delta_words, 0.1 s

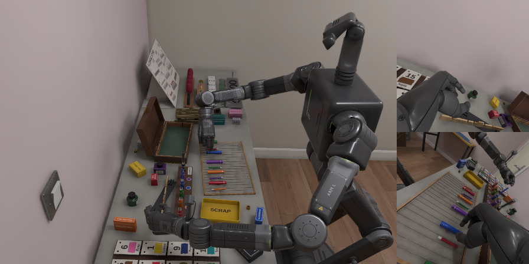R 73 934 1271, 7 100 0, 4 0 -100, 6, tips 15 31 124, 16 62 125, 6 43 74, -10 40 66, -22 39 60. L -130 858 820, -24 34 91, 97 0 26, 12, tips 15 -28 125, 15 -66 125, 6 -43 74, -10 -41 66, -21 -39 60. Base. Camera 980, 1 56 83, 100 -2 0

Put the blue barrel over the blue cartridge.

R left 1 down 19 tipaway 0 open 1t500500500i499500500m500500500r500500500l500500500 L right 0 close 1t500500500i500500500m500500501r500500500l501500499 B500500500
